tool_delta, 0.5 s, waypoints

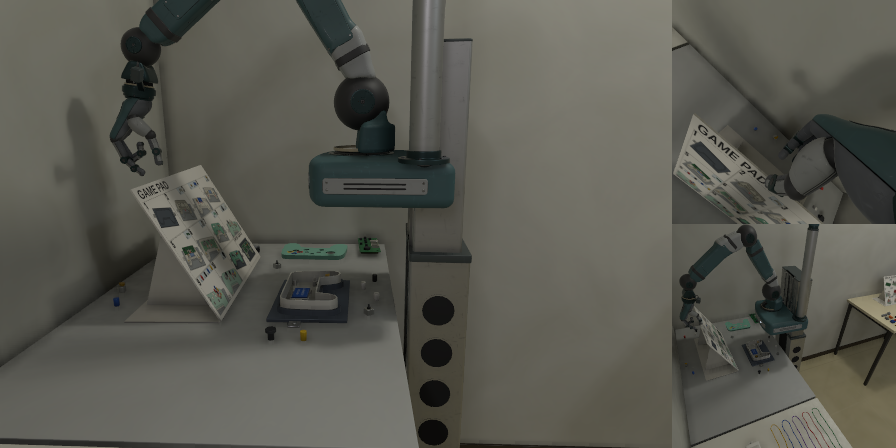R -397 102 997, 47 88 -2, -88 47 2, 16, tips 15 25 124, 15 68 126, 6 44 74. Base. Camera 1178, 0 23 97, 100 1 0

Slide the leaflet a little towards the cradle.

R500498544500500501501t500499501i500500500m500500500 B500500500
